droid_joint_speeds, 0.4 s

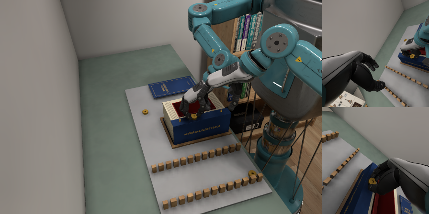R joints 90 2 -100 92 48 -88 104, 478 53 129, 0 1 -100, 99 -16 0, 17, tips 14 31 124, 24 63 125, 6 62 124. L joints 82 57 -54 115 76 -83 28, 482 229 311, 0 0 -100, -90 43 0, 46, tips 15 -16 124, 24 -77 125, 7 -77 125. Torso joints 358. Base. Camera 756 698 748, -18 -75 -64, -96 28 -5

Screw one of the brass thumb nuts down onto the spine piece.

[-0.16, -0.26, 0.16, -0.39, 0.02, -0.49, 0.47, 0.98, 0.000, 0.000, 0.000, 0.000, 0.000, 0.000, 0.000, 0.000, 0.000, -0.01, 0.00, 0.00, 0.00, -0.01, 0.00, 0.00, 0.52, 0.000, 0.000, 0.000, 0.000, 0.000, 0.000, 0.000, 0.000, 0.000, 0.003, 0.000, 0.000, 0.000]
